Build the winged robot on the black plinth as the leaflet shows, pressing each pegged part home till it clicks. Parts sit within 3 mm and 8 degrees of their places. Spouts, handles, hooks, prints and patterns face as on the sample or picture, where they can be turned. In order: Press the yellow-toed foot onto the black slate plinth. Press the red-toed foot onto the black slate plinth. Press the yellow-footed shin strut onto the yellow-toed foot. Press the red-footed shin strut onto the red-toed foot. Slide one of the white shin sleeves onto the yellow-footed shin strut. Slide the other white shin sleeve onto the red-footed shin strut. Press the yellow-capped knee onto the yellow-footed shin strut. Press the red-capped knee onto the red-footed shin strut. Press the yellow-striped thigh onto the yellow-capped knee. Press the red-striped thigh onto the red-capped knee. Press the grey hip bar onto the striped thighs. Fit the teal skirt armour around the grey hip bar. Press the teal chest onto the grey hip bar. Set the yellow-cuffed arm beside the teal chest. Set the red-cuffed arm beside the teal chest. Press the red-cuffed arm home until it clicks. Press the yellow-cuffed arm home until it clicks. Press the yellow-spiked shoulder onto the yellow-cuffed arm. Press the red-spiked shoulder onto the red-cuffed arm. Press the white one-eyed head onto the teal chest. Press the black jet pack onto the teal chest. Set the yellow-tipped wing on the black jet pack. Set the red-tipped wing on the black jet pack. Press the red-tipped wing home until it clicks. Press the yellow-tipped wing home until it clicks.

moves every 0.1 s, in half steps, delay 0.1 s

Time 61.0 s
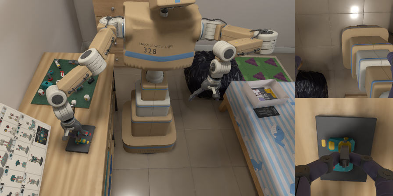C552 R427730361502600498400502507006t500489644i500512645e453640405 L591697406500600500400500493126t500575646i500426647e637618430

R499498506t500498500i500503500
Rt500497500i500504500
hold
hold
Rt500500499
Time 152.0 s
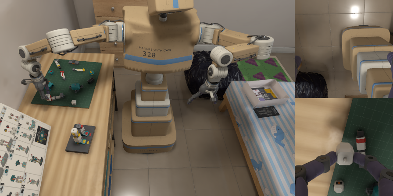C552 R373726420499600500478500597019t500483645i500519646e419628421 L591704406500600500400500493126t500575646i500426647e637626429

R581466435502442500500
R583466435502440500500
R583468435500440500500
R583468435500440500500
R583468433500440500500
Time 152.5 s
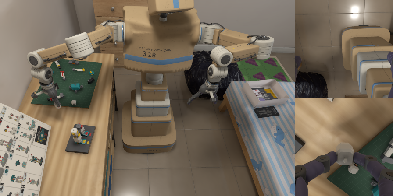C552 R394718402498600500431498572019t500483645i500519646e442624412 L591704406500600500400500493126t500575646i500426647e637625429

R581468435502442500500
R581468435502446500500e560490499
R581468435500450500500e554488503
R579470437500452500500e547492504
R577476439500458500500
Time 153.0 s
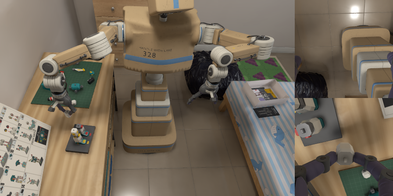C552 R415711384497600500404497529019t500483645i500519646e460622410 L591704406500600500400500493126t500575646i500426647e637625429

R569486444500466500500
R547506462500478500500
R526522480
R511520493
hold
